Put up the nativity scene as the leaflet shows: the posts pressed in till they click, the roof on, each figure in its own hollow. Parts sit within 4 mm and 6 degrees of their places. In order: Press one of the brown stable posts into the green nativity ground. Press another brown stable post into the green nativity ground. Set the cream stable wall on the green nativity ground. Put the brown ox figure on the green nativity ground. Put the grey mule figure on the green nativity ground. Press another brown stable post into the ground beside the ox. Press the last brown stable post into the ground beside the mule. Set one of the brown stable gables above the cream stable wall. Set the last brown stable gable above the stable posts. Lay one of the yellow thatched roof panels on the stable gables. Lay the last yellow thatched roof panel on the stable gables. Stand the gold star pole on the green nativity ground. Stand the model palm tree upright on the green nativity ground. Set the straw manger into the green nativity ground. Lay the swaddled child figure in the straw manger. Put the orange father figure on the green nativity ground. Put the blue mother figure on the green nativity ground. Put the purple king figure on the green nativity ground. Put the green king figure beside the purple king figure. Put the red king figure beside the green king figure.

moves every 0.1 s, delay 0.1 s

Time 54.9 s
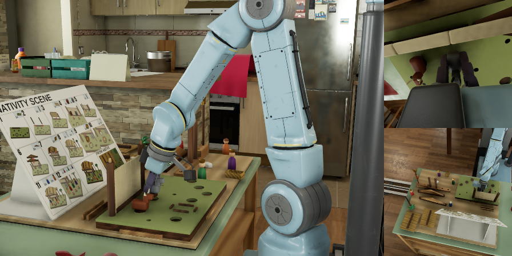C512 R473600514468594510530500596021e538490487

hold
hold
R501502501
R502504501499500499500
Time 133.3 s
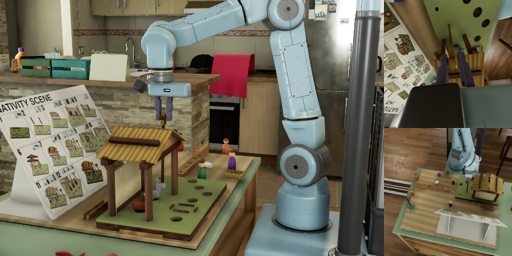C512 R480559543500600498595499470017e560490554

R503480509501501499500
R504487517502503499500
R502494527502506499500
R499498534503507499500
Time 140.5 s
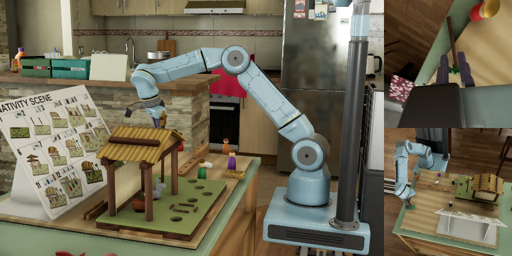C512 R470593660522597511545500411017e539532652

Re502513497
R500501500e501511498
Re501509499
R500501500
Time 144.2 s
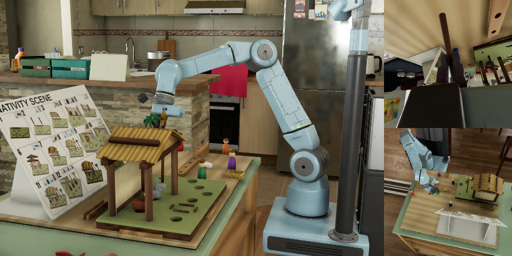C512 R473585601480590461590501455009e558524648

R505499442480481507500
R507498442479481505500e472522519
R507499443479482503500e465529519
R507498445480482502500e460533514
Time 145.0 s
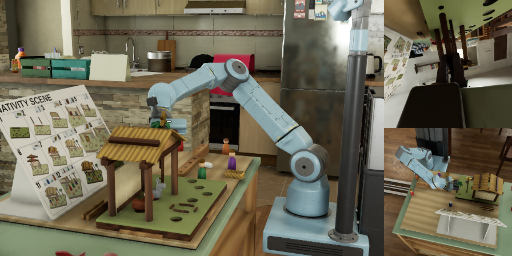C512 R478585556504554416600500504009e532546656

R501509492497497499500
R500505498
R500502499
hold
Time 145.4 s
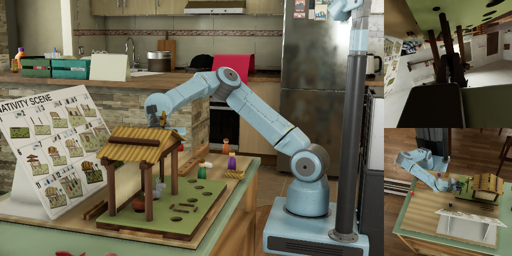C512 R479588553508550414600499509009e529549656

hold
hold
R497500504499500501500
R495500506499501501500
R496500505499501500500
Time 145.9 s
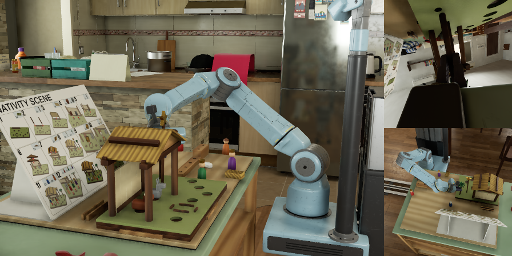C512 R478588554507549413600500508009e529550657

R499502501
R500504500
R500505500
R500506500
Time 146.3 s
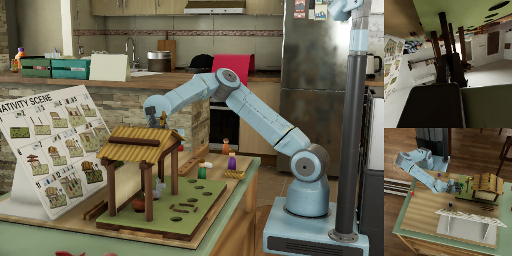C512 R478589554507549413600500508009e529551658

R500507500
R500507500
R500507500
R500505500
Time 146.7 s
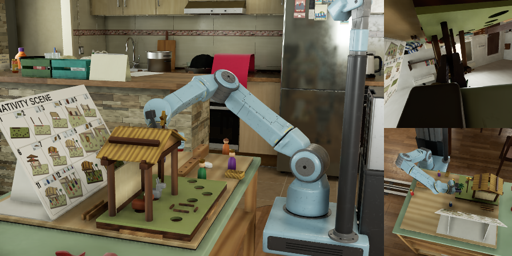C512 R478592554507549413600500508009e528552658

hold
hold
R500501500
R500501500500500500510
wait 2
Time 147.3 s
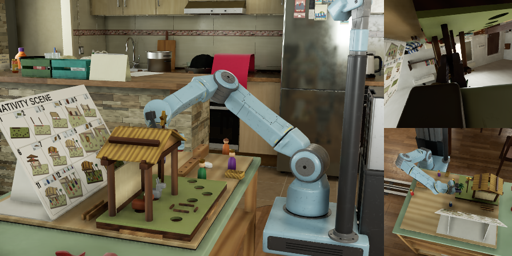C512 R478592554507549413600500508009e528552658

hold
R500499500
R498498502
R497495505
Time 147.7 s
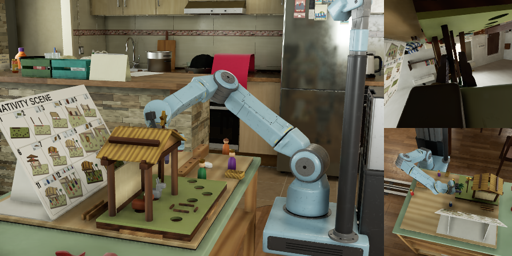C512 R477592554507549413600500508019e528552658

R497492512
R498489518e507498511
R498488521e508497512
R498488519e508496510
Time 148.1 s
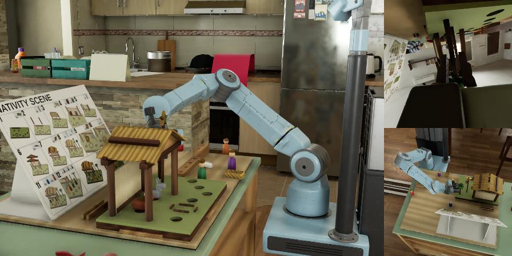C512 R476589559507549413600500508019e530551661

R500491512501499500500e506496505
R503495505503498500500e504495499
R511499503507495501500
R520501505512491502523
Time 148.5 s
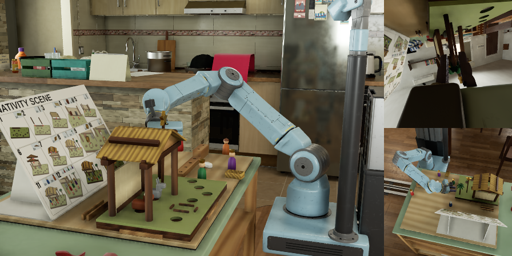C512 R477585565508550414600500509019e533549663

R530503507517486503500
R537503508522482505500
R539503508524481507500
R540503508524481509500e524473476
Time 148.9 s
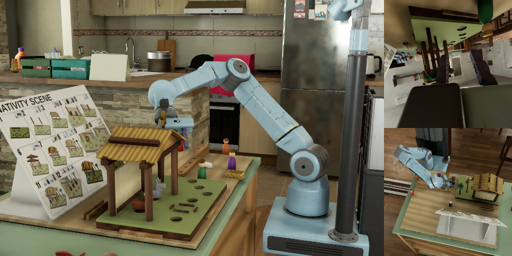C512 R491586568521574436595501532042e542537654

R540503507523481511500e527474477
R539502506522481512500e530474475
R539501504522480514500e535474474
R538501503520480515500
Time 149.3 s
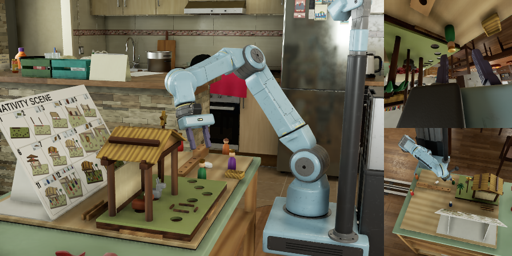C512 R508588571520593471581501558042e555525644

R537502502519480517500
R536504501518481518500
R535513499516481518500e550481474
R531522498513483518500e545487475
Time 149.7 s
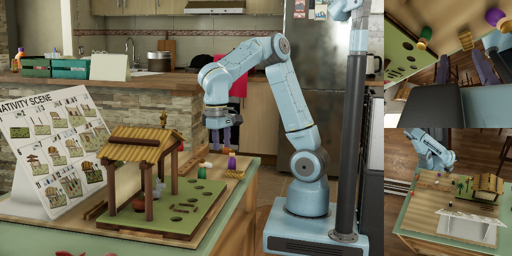C512 R522589572502600498563501578042e571517635

R523527497509487514500
R517528497506491510500
R508520499503495505500
R503510500
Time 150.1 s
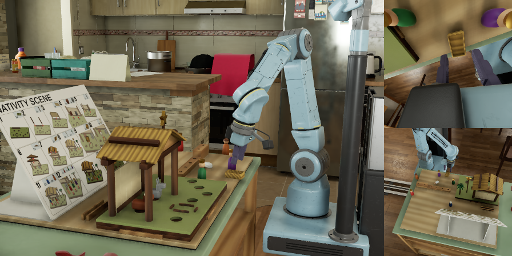C512 R533601571478597511545500589042e584514626

R500504500
hold
hold
R500504500
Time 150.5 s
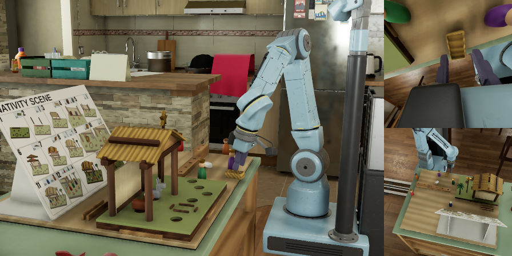C512 R534603571477597511544500590042e583514626

R500509500
R500512501
R500512501
R500509501
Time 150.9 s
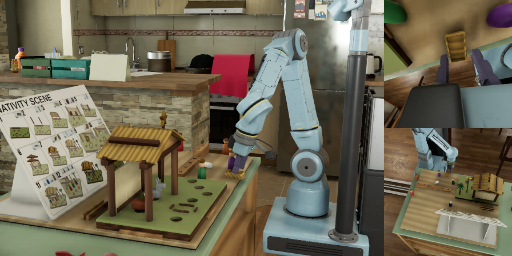C512 R533607571477597511544500590042e579515626

R501505502
hold
hold
hold
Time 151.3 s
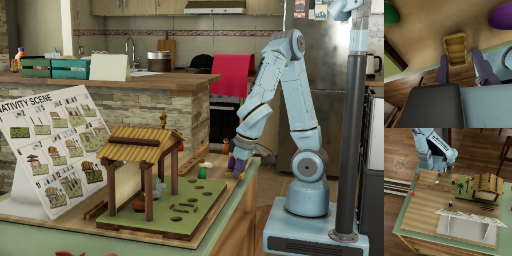C512 R534609572477597511544500590042e578515626

R500500500500500500484
hold
hold
hold
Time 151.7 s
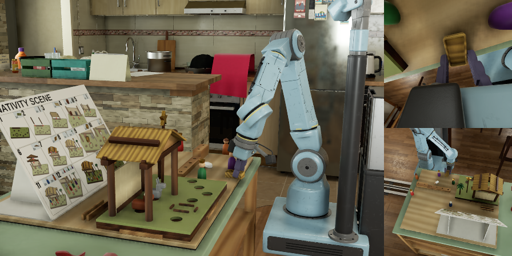C512 R534609572477597511544500590033e578515626

R500497499
R499492499
R497484493500500500490
R492476484
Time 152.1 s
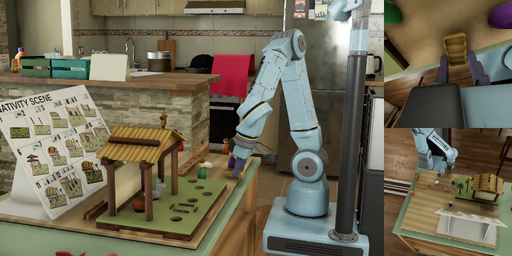C512 R533606571478597511544500590032e580514626

R487477474500498500500e472507500
R483487467e455514495
R480496461500498500500e452517484
R480500456500497501500e455520474
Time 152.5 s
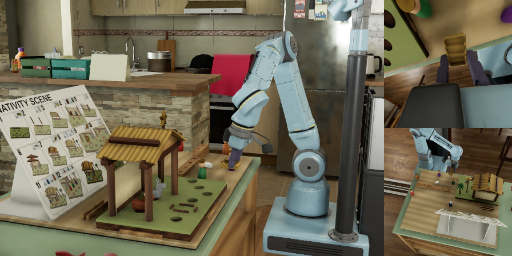C512 R527598559478597511542499591032e564519623

R478501453500497501500e458523468
R476501451500497500500e464524464
R476500450500497500500e470525460
R477501451500497501500e476526459
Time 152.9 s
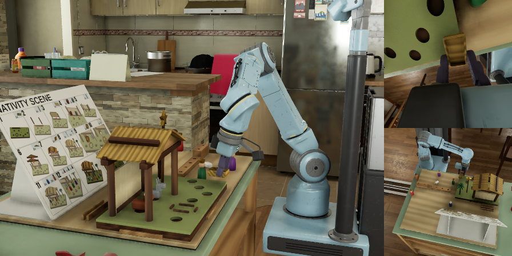C512 R517598538477597511538499593032e548530607

R476501450500497501500e480528457
R476501451499497500500
R476500452499497500500
R477500454500497501500
